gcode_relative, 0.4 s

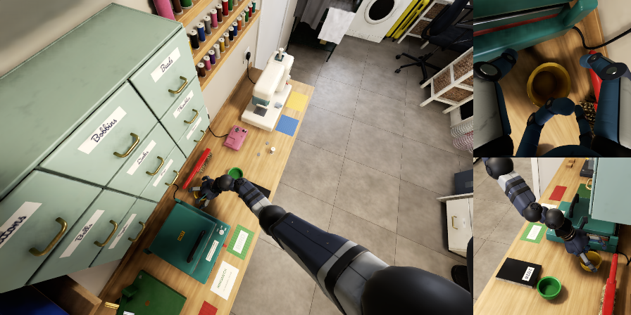R 428 -185 62, 55 11 -83, 19 -98 0, 136, tips 0 -78 146, 66 0 146, 0 74 147, 21 0 94. Base. Camera 212 -57 929, 8 -39 -92, -98 -20 0

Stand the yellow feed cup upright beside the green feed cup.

G91 G1 X1.4 Y0.2 Z-19.5 A0.0 B0.0 C0.0 S135.5
